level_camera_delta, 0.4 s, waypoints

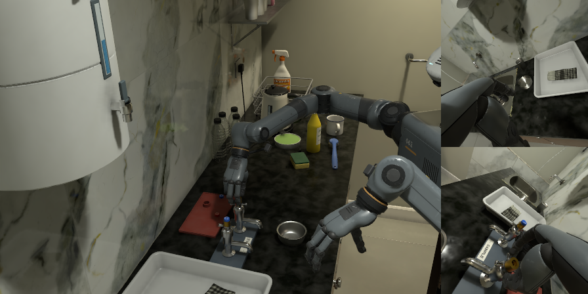R 17 881 1334, 0 100 1, -41 1 -91, 34, tips 17 22 123, 26 72 125, 6 73 124, -13 40 66. L 219 687 802, 0 100 0, 98 0 19, 96, tips 17 13 122, 29 -106 123, 6 -107 125, -18 -107 121. Base. Camera 1895, -2 46 89, 100 5 0

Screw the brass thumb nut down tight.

R498500500499402500494t500504500i499494500m500494500r500500500 L500501500500500500500 B500500500
